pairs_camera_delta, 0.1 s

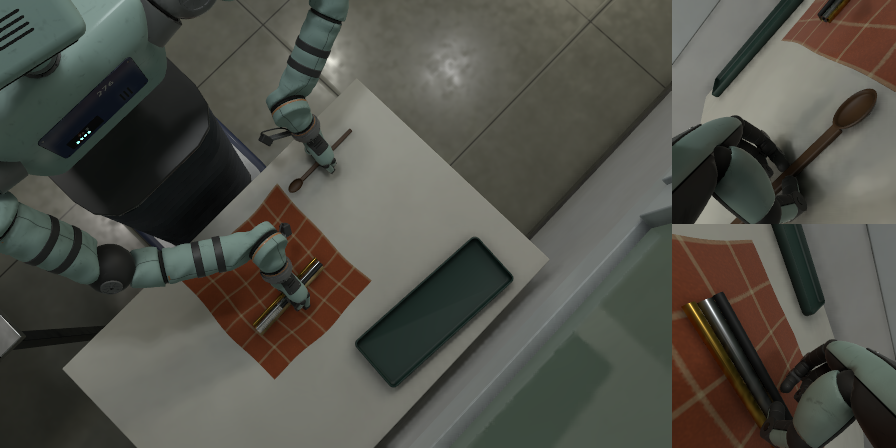R -100 163 1428, -23 38 90, 75 66 -9, 6, tips 15 26 91, 15 52 92, 6 37 62. L -33 -141 1485, 0 13 99, -74 -67 9, 1, tips 15 -28 90, 16 -47 91, 6 -37 60. Base. Camera 1451, 0 -13 -99

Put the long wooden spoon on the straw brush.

R: position x=+0 y=+0 z=+0 grip=-1 thumb thumb_x=+0 thumb_y=+0 thumb_z=+0 index index_x=+0 index_y=+0 index_z=+0 middle middle_x=+0 middle_y=+0 middle_z=+1 | L: position x=+0 y=+0 z=+1 rotation rx=+0.1 ry=+0.0 rz=+0.0 grip=-1 thumb thumb_x=+1 thumb_y=-4 thumb_z=-1 index index_x=+0 index_y=+2 index_z=-1 middle middle_x=+0 middle_y=+0 middle_z=-2
